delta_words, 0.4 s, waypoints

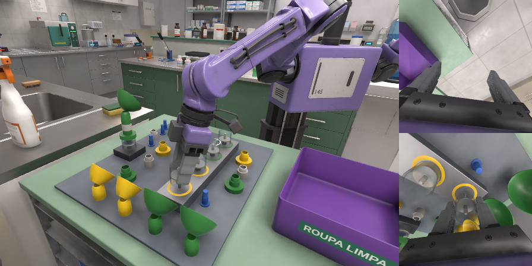R -32 288 389, -23 97 -8, 31 0 -95, 44. L 593 89 515, 0 100 0, 98 0 20, 94. Base. Camera 371, 2 44 90, 100 -4 0

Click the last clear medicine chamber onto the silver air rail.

R down 20 near 1 tipaway 0 close 10 L right 0 B500500500
